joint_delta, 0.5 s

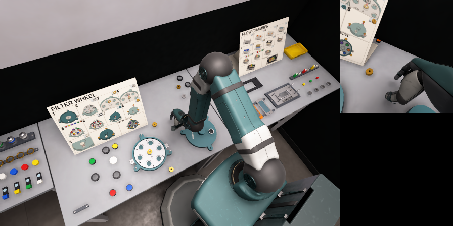R joints 13 63 126 -48 23, 482 -69 921, 12 21 -97, 86 -51 0, 25, tips 15 19 124, 15 75 126, 6 43 74. Torso joints 870. Base. Camera 178 338 1943, 31 -37 -88, -66 -75 9

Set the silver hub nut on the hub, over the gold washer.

R602516346656346501t500500500i500499500m500500500 B500500500
